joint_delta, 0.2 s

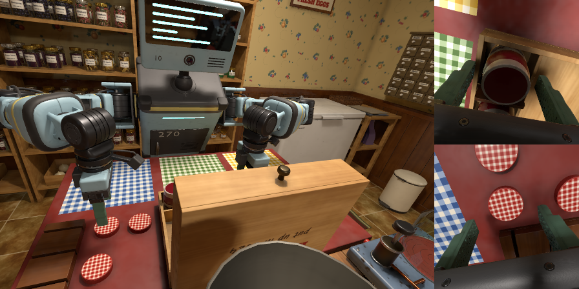R joints 140 47 -96 96 -78 95 -41, 542 -262 77, 0 0 -100, 100 1 0, 76. L joints 138 31 -92 97 -76 94 -23, 521 131 77, -1 -1 -100, 100 2 -1, 76. Torso joints 310. Base. Camera 978 -168 468, -83 34 -45, 32 94 11

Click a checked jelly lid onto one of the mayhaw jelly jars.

L504499503497504505499500 B500500500
